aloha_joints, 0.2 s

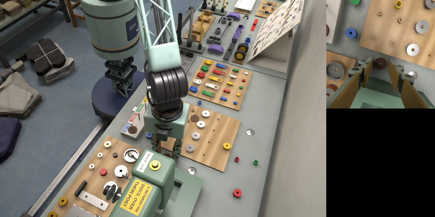R joints 47 56 86 0 37 -147, 637 -651 815, 0 -1 -100, 99 17 0, 45. Torso joints 149. Base. Camera 817 -1062 1590, -27 59 -76, 91 42 0
[0.820, 0.984, 1.502, -0.005, 0.650, -2.559, 0.25, 0.149, 0.000, 0.000, 0.000]

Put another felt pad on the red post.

[0.819, 0.994, 1.501, -0.005, 0.640, -2.559, 0.25, 0.149, 0.000, 0.000, 0.000]
